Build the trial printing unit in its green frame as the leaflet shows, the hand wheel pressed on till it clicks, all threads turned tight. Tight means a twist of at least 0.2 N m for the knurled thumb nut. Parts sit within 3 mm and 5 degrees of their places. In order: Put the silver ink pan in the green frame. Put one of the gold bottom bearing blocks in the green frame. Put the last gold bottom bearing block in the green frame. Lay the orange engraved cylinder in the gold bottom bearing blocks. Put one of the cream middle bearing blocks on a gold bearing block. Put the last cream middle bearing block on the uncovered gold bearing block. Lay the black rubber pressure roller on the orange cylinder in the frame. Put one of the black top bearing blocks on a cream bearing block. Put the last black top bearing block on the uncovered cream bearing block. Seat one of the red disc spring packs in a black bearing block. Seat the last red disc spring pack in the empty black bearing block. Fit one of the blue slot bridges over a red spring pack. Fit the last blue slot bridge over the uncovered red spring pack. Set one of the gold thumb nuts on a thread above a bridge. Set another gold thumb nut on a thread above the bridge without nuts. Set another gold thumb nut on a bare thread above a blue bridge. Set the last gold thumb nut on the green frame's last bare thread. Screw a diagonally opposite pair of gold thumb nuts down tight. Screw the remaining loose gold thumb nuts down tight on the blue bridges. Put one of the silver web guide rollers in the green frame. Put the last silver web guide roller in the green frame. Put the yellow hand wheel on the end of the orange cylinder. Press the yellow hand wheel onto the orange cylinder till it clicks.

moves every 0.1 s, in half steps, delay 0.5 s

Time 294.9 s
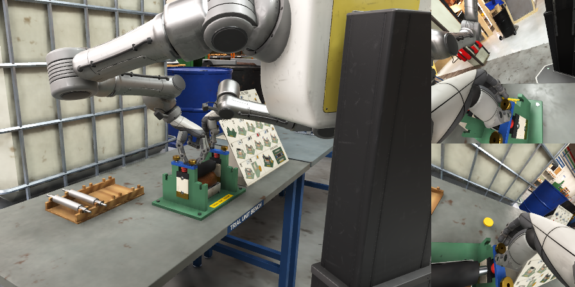C516 R499593580500600500453500588027t515529634i526572635m507572636r489545564e597559540 L486593530499600500401499485026t515471633i526429635m507429635r489455562e424520455

R502496504496388502500 L502500498504386502500
R502494502496390502500 L502498498502386502500
R500494498496386502500 L502500498502386502500
R500496496498382500500 L502502500502382502500
R498496494496404500500t500503500i500497500m500496500 L504502498500404504500t501496500i500504500m500503500e604570551
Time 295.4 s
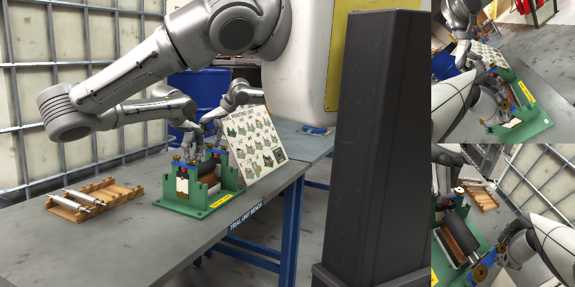C516 R499593580502600502400502510027t515529634i526572635m507572636r489544571e609542556 L486592530500600499456499410026t515470634i526428635m507428635r489457571e427538434

R500494494496448500500t501504500i500496500m500495499 L504502496500448504500t500499500i500505500m500504500
Rt501504500m500494499 Li500505500m500504500
Rt500499500i500496500m500496500 L504498498i500504500m500504500
Rt501508498i499497499m500497499 L504498498498500502500t501492498i499503499m500502499
Rt502525491i498490496m499490495r500501498 Lt502481495i498508497m500506497r500500497
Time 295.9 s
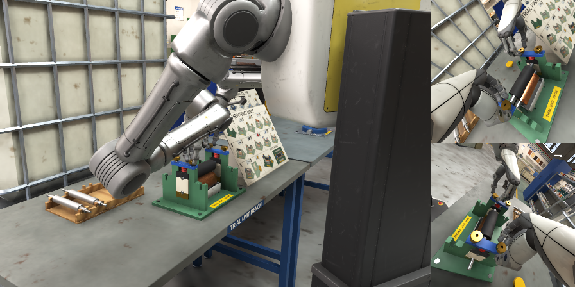C516 R499593581499600501438501422027t515529634i526572635m507572636r489543571e590526561 L486593530502600501552500415026t515471634i526428635m507428635r489456571e454568433

Rt505540482i497484493m499483491r500500497 Lt502479493i498509496m500508496
Rt505539482i498482493m499482491r500500497 Lt502477492i498511496m499509496r500500497
R502498496502526500500t503531487i498485495m500485493r500500497 L502498500500526500500t502475491i498513496m499510496r500500497
R502498498502572500500t503531487r500500497 L502498500500572500500t502474490m499511495r500500497e419450467
R504498498502606500500t503534486i497485495m500485493r500500497 L502496500500606500500t502472489i498514495m500512495r500500497
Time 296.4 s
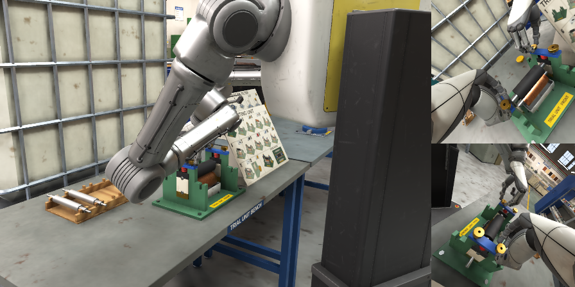C516 R499592581500600500449500414020t515531634i525567635m507567635r489543571e581523559 L486593530500600500563500423020t515468634i526433636m507432635r489457571e461572437

R504500496500618502500t503534485i497484494r500501497e614554502 L502496498500618500500t503469487i498515494r500499497
R504500496500618504500t503530488i497486495m499486494r500501497e591574479 L500498500500618498500t503468487i497516494m500513494r500499497
R502498496500614504500t502528489i497487495m499487494r500501497 L500498500500614498500t503469487i497515494r500499497
R502498496500614504500t502525491i498489496m499488495r500501497e528590447 L502496498500612496500t502471489i497513495m500511495
R502498496502614504500t502524491m499489495 L500496500500614496500t502473490m500510496r500499498
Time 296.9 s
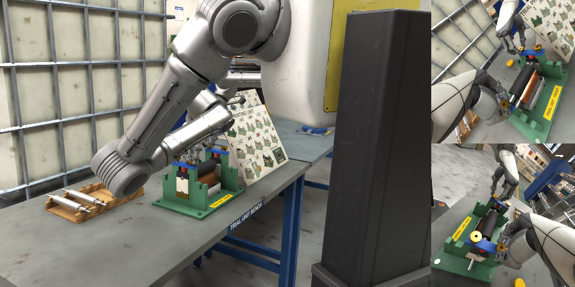C516 R499593581501600501425501434016t516534633i526567635m507566634r489544566e589526561 L486593530499600500536500407017t516466634i526434635m506434634r489456566e454568434

R502498496502616502500t501523491r500501499 L500498500500616496500t501474490i498512496e457380587
R502498498502618502500t501523492i498490497r500501499 L500496500500616498500t501475491m500509496r500498499
R502498498502612502500t501517495i498492498m500492497 L502496500498608498500t501481494i499509497m500507497r500499500
R502496498504572500500t500506499i499497499m500497499 L504494500498572498500t500494499i499503499m500503499r500500501
R502498498504530498500t500500499i500500499m500501500r500499501 Lt500501500i499500500m500501500
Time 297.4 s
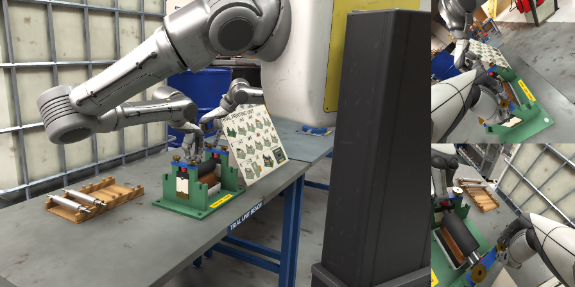C516 R499593581501600499404501530017t516534634i526567635m507567635r489545561e609543556 L486593530498600500439499421016t516466634i525434635m506434634r489455562e428539434

Rt500500499i500501500 L504496500i500499500m500499500r500501500
Rt500500499m500501500 Lt500501500
Ri500501500m500501500 Li500499500m500499500
Rt500498500i500502500m500502500 Lt500502500i500497500m500497500
Ri500503499
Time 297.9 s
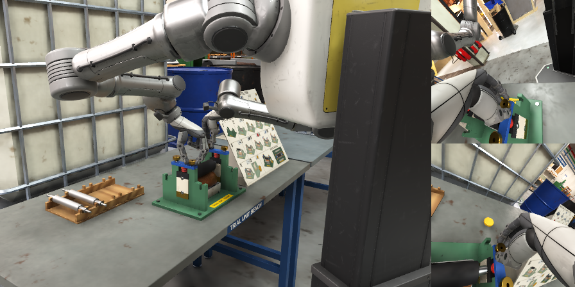C516 R499593581499600500457500590018t516532634i526567635m507567635r489546560e597559540 L486593530500600501400500491018t516467634i526433635m506433634r489454561e424520454

Rt500498500i500502500 Lt500502499
Rm500501500r500499502 Lt500501500r500501503
R502496498500492500500t500499501m500501500r500499506 L502498498500494500500r500501506
R502496498500454500500m500501500r500499506 L502498498500454500500i500499500r500501507
R502494500500412500500i500501501m500501500r500499506e562460556 L502496498500412500500m501499500r500501506e490534426
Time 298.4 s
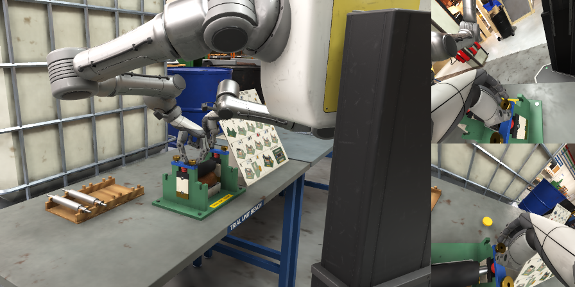C516 R499593581500600501458500591023t515531633i526570635m507570635r489545561e596559539 L486593530500600500400500491024t515470634i526430635m506430635r489455561e424520455

R506494500498388500500r500499505 L504494496502388500500m501499501r500501505e505574402
R506494498498384502500 L506496496502384500500
R506494500498386502500r500500502 L506498498504386500500e551622422
R504496502498386502500 L504498500504386500500
R504496504496388502500e460414547 L502500500504386500500
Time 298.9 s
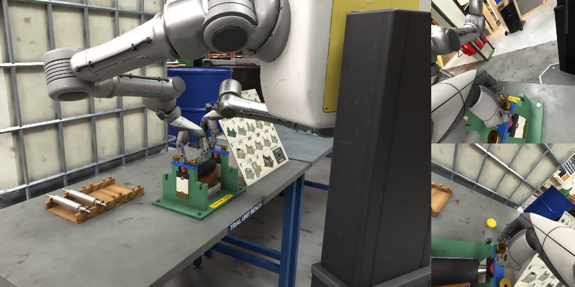C516 R499593581501600501440500580026t515529634i526571635m507571635r489544567e598558541 L486593530499600500404499471026t515471634i526429635m506429635r489456567e423520452

R502494502496390502500 L502500500502388502500
R500494498496388502500 L502500498502386504500
R500496498498382500500 L502500498502382504500
R500498496496400500500t500503500i499495499m500497500 L504502496500400504500t500497500i500503500m500504500
R500496494496444500500t501505500i499494499m500496500 L504502496500444504500t501495500i500505500m500506500
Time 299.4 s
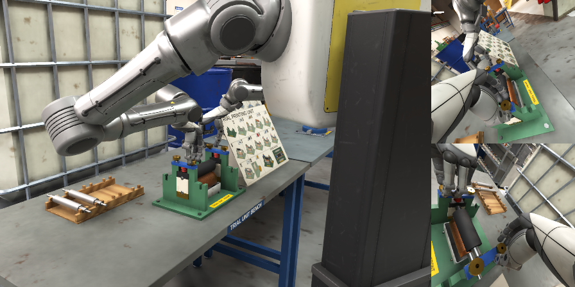C516 R500593581501600502400502491027t515529634i526572636m507572635r489543571e609538558 L486592530501600499473499404027t515471634i526428635m507428636r489457571e431544432

R502496494i500494500m500496500 L504500498500480504500i500505500
Rt500499500i500499500m500496500 Lt500499500i500501500m500501500
Rt501512497i499495499m500495498r500500499 Lt501486496i499505498m499506497r500500499
Rt503526491i498489496m500490495r500500497 Lt503472490i498512495m499514493r500500497
Rt503529490i498489496m500490495 Lt504465485i497517494m499518491
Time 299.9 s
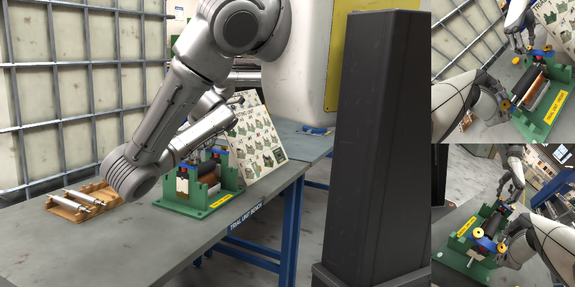C516 R499593581499600500446500416024t515530634i526570635m507571635r489543571e585525560 L486593530501600500561500421024t515470634i526429635m507430636r489457571e458571436

Rt503527490i498488496m500489495r500500497 Lt504467485r500500497
R502496496500520500500t502526491r500500497 L502496500500522500500t504466485i497516494m499517492r500500497e468482493
R502498498502566500500t503528490i498487496m499488495r500500497 L500496500500568500500t503467486r500500497
R502498500502604500500t503530488i498486495m499487494r500500497 L502496500500604500500t503469487i498515495m499516493r500499497
R504498498500618502500t503531488r500501497e618552504 L502496498500618500500t503470488i499513495m499514494r500499497
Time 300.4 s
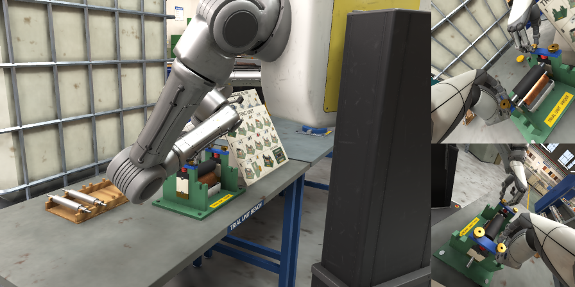C516 R499593581500600500448500414017t516533634i525567635m507567635r489543569e581524559 L486593530500600500564500423017t516467634i526433635m507433635r489457569e462573437

R502498498500618504500t502527490i498487495m499488495r500501497e593572479 L502498498500618498500t502474490i499511496m500512494r500499497
R502498496500616504500t502525491r500501497 L502498500500618498500t501476492i498510497m500512495r500499497
R502498496502618504500t502523492i498489496m500490496r500501498 L502496500500618496500t501478492i498509497m500511495
R502498498502618504500t502522492r500501498e496594434 L500496498500616496500t501478493i498508498m500510496r500499498
R502498498502618502500t501521493i498490497m500491497r500501499 L500498498500616496500t501479493r500499499
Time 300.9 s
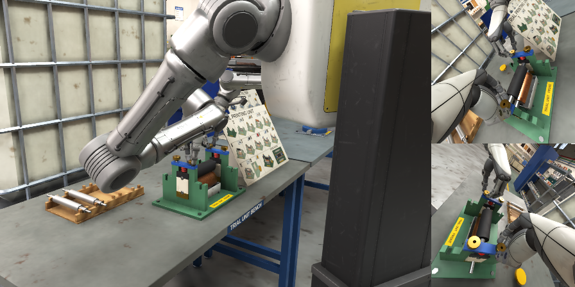C516 R499593581502600501414502450017t516534634i526567635m507567635r489543565e595528561 L486593530499600500518500402016t516466634i525434635m506434635r489456565e449564432

R502498498502618502500t501521493r500502499 L500496500498616498500t501478492r500498499e487416600
R502498498504610500500t501516495i498492497m500493497r500501500 L502496500498610498500t501483495i499507498m500508497r500499500
R502496498504572500500t500505499i499497499m500497499 L504496500498572496500t500494499i500503499m500503499r500501500
Rt500499500i500500499m501500500r500499501 Lt500501500i500500499m499500500
R502496498502506498500i500501500m500501500r500499500 Li500499500m500499500
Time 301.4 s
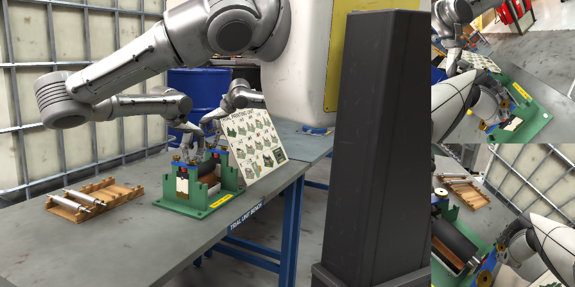C516 R499593581500600499412501548017t516534634i526567635m507567635r489545561e608548552 L486593530498600500424499435017t516467634i526434635m506434635r489455561e424532438

Rr500499500 L504496498t500501500
Rt500500499i500501500m500501499 Li500499500m500499499
Rt500498499i500503500m500503499 Lt500502500i500497500m500497500
Rt500497500i500504500 Lt500502499
Ri500502500
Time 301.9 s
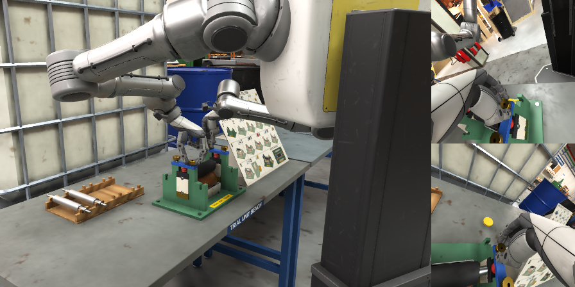C516 R499593581499600500457500590020t515532634i526568635m507568635r489546561e596560539 L486593530500600501400500491020t515468634i526433635m506433635r489455560e424521454

Rr500499504 Lm500498500r500501504
R504498498500492502500m500500501r500499506 L502498500500494500500t500500501i500499500r500501506
R504498500500454500500r500498507 L502498500500454502500r500501506
R504496500500412500500r500499506 L502496498500412502500r500501506e488526428
R504492500500388500500r500500504 L504494496502390500500r500501505e503568404
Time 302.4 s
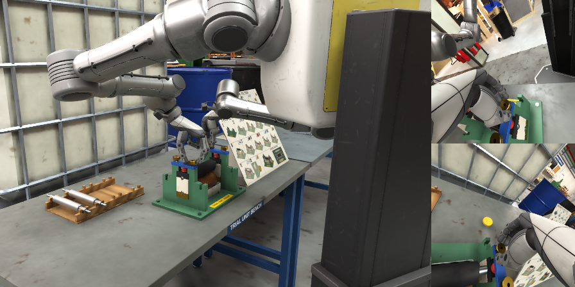C516 R499592581500600500458500591026t515530634i526572635m507572634r489545561e596559539 L486593530500600500400500491025t515471634i526430635m507430635r489455560e424520455

R506494498498384502500r500500503 L506496496504384500500
R504494500498384502500i500501500 L506498496504382500500r500500502e551622422
R504496502496384502500r500500501 L504498498504382500500
R504496504496384502500 L502498500504382500500
R502494504496384502500 L502498502504382502500
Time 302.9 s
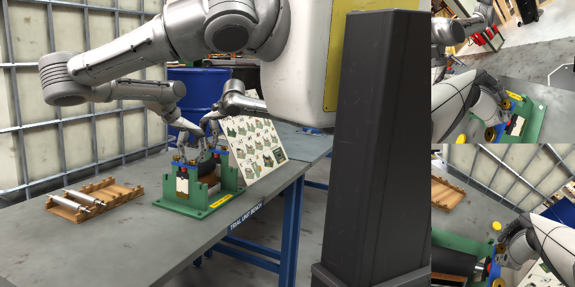C516 R499593581501600501425500566027t515529634i526572635m507572635r489543569e602557543 L486593530499600499412499453027t515471634i526428635m507428635r489457568e422522448

R500494500498382502500 L504500500502380502500
R498496496496380500500m500499500 L504502498500378502500t500499500
R500496494496406500500t501504500i500497500m500496500 L504502496500406504500t501495500i500503500m500504500
R500494492496452500500t501505500i500496500m500495500 L504500496500454504500t501494500i500504500m500505500
Rm500495500 Lt501494500i500504500
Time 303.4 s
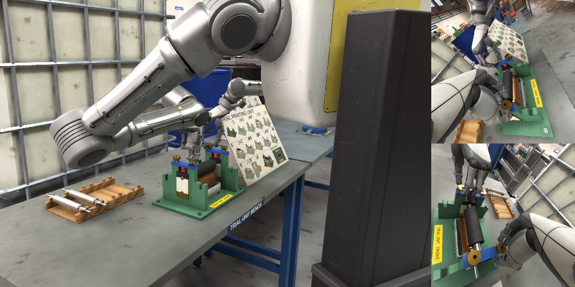C516 R500593581501600502405502470027t515529634i526572635m507572635r489543571e606535560 L486592530501600500495500400027t515471634i526428635m507428635r489457571e435551430

Rt500499500i499496500m500496500 Lt500500499i500504500m500504500
Rt500502499i499500500m500499499 Lt501485495i499506498m500506497r500500499
Rt502519494i499493498m500492496r500500498 L502500500500500502500t503473490i498511496m499512494r500500497
Rt504533487i498487495m499486493r500500497 Lt504468488i497513495m499514493
Rt503529489i498489496m499487494r500500497 Lt504467487i497513495r500500497
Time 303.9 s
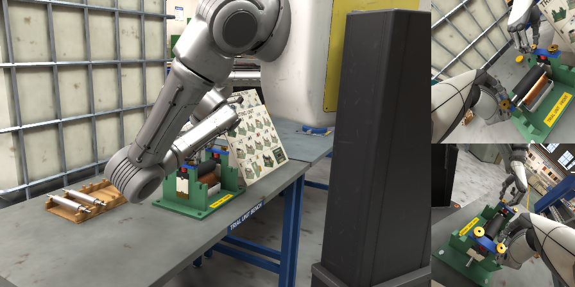C516 R499593581499600500449500414022t515531634i526570635m507568636r489543571e582524559 L486593530501600501563500423021t515469635i526431635m507431635r489457571e461572437

R502498498502530500500t503531488i498487495m499485493r500500497 L502498500500530500500t504467486i497514495m500514494r500500497
R502498498502578500500t504534486i498486495m499484492r500500497 L500498500500576500500t503468486r500500497e413444465
R504498498502610500500t504537484i498484494m499483492r500500497 L500498500500608500500t503469487i499513495m500513494r500499497
R504500496500616502500t504534485i497485494m500484492r500500497e612562496 L502498500500618500500t503470488i499512496m500512495r500499497
R502498496500616504500t503530487i497486495m501485493r500501497e585580473 L502498500500618498500t502473490i499511496m500511495r500499497
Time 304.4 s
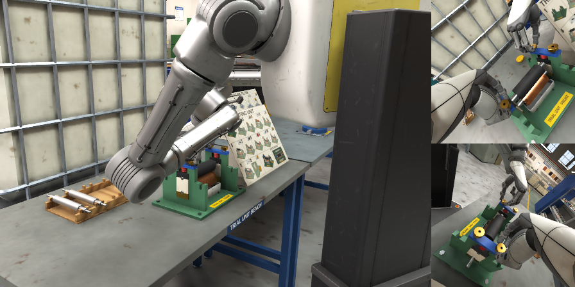C516 R499593581500600500449500414017t516533633i525566634m507566635r489543569e581524559 L486593530500600500563500423017t516466634i525433635m506433634r489457568e461572437

R502498496500616504500t502528489i498488496m501487494r500501497 L502498500500618496500t502474490r500499497
R502498496500618504500t502525491i498489496m500488495r500501497e522592441 L502496500500618496500t502476491i498509497m500510496
R502498496502618504500t502524491r500501498 L502496500500616496500t501476491i498508497m500509496r500499498e438366570
R502498496502618502500t501522492i498490497m499489496 L500498500500616498500t501476491r500499499
R502498498502618500500t501521493i498491497r500502499 L502498500500616498500t501475491i498509497r500498499
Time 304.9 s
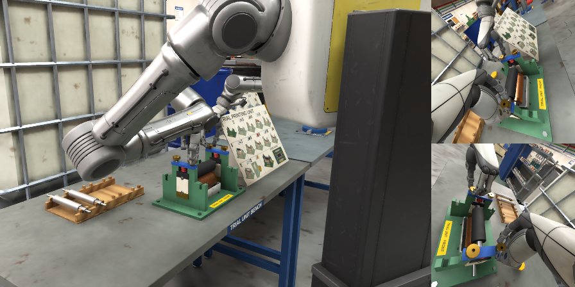C516 R499593581502600501404502472016t516534634i526567634m506566635r489544565e602532561 L486593530498600499493499400016t516466634i526434635m506433635r489456564e441557431

R500498498504604500500t501521493i498490497 L502496500498602496500t502473490i498511497m499511496
R502498498504564500500t501521493 L504494500498562496500t502470488i498514495m499513494
Rt501522493 L506494500498524498500t502470488m499514494
Rt501523492 Lt502471489i498514495
Rt501522492m500490495 Lt502472489i497513496m500513494
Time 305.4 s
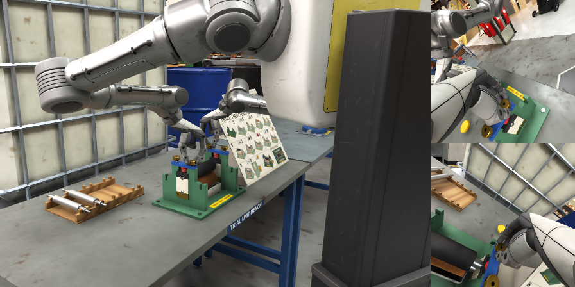C516 R499593581500600499427501568017t516534634i526567635m506567635r489545561e606554547 L486593530498600501411498455017t516466634i526433634m507433634r489454561e422525443

Rt500515495i499494498m501493497 Lt501472489i497512496m500512495
Rt500515495 Lt501473490i498511496m500511495
R502498500t500516495i499493498 Lt501474490
R500498502t500517495 Lt501475491m500510495
Rt500519494i498492497m499491496 Lt500476491
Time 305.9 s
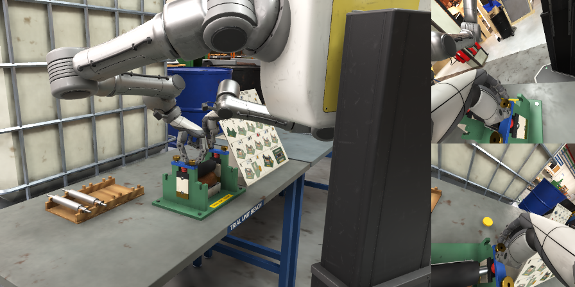C516 R499593581499600500458500591017t516534634i525567635m506566635r489547560e596560538 L486593530500600500400500491016t516466634i526433635m506433635r489453560e424519455

Rt501523492i498491497m499490496 Lt500476491i498510497
Rt501525491i498491497m499489495 Lt500476491
R502498500t502529489i498489496m500488495 Lt500475491
Rt502529489 Lt500475491
Rt502529489 Lt500475491
Rt501528489 Lt500475491
R502498500t501528489 Lt500475491
Rt500516495i499494498m500493497 Lt500486496i499506498m500506498
Rt500501500i500499500m500499500 Lt500499500i500501500m500501500
Rt500499500i500501500m500501500 Lt500501500i500499500m500499500
hold
Rt500500499i500501500m500501500 Li500499500m500499500
Ri500501500m500501500 Lt500500499i500498500m500498500
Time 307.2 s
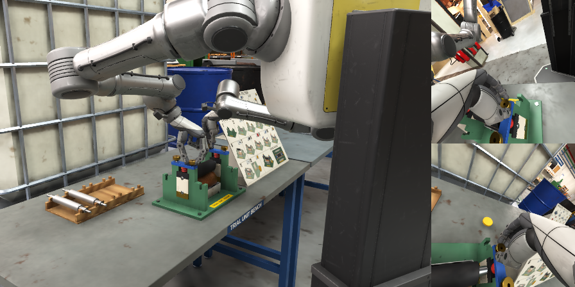C516 R499593581500600500458500591018t516532634i525566635m507566635r489547560e595560538 L486593530500600500400500491018t516467634i526433635m506433635r489453560e424519455

Rt500498500i500503500m500503500 Lt500501499i500497500m500497500
Rm500503500
Ri500501500 Lt500501500i500499500m500499500
Rm500502500r500499502
R504496498500480500500i500501500m500502500r500498505 L502498498500480500500
R502496500500436500500t500501500r500497507 L500498498500436502500r500502504
R502494500500400500500i500502501r500498507 L502496496500400500500i500499500m501499500r500503507e493546414
R504492500500386500500r500499506 L506494496502386500500r500503507e511588400
R506494500498382502500r500500503 L506498496502382500500r500501505
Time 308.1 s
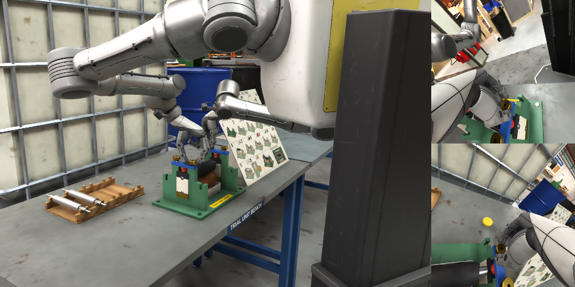C516 R499593581500600500458500591025t515528634i525570635m506570635r489547560e595560538 L486593530500600500400500491025t515470634i526429635m506429635r489453560e424519455

R504494502498382502500r500500502 L504498498504382500500r500500504
R504496502498384502500 L504500500504382500500r500500503
R502496502496384502500 L502500500504382502500
R502494502496382502500 L502500500502380502500m500499500r500500501
R500494500496380502500 L502500498502380502500
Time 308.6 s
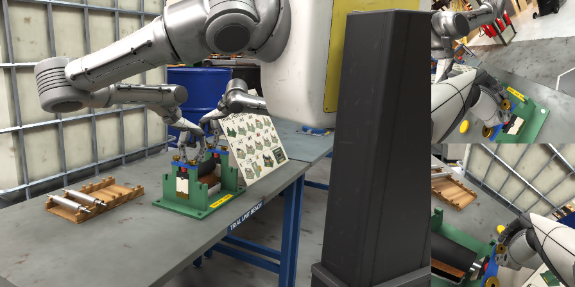C516 R499593581502600501415501552027t515529634i525572635m506572635r489544569e606553548 L486592530499600499422499438026t515471634i526429635m506429635r489456566e423528441

R498496496496386500500t500501500i500497500m500498500 L504502498502386504500t500499500m500501500r500500501
R498496494496424500500t501505500i500499500m500495500 L504502498500424504500t501496500i500504500m500504500
hold
Rm500495500 L502498496498494504500t500501500m500504500
Rt500506499i500495499m500497499 Li500504500m500504500
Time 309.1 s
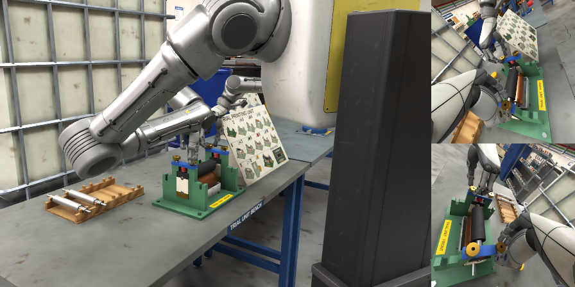C516 R499593582501600502412501453027t515529634i525572636m506572635r489544571e600531561 L486592530501600500514500401026t515471634i526428635m507428635r489456570e442559431

R504498496t502519494i499488497m500492496r500500497 Lt501489498i499504499m500504499r500500499
Rt502523492i499487496m500491495 Lt503472491i498512496m499511495r500500497
Rt502524491m500490495r500500497 Lt505459481i497519492m499518490
R504496496502508500500t502525490i498488496m500490495r500500497 L502498498502508500500t505460481r500500497
R504498498502548500500t503528489i498487496m499489495r500500497 L502498500500548500500t504462483i496519493r500500497
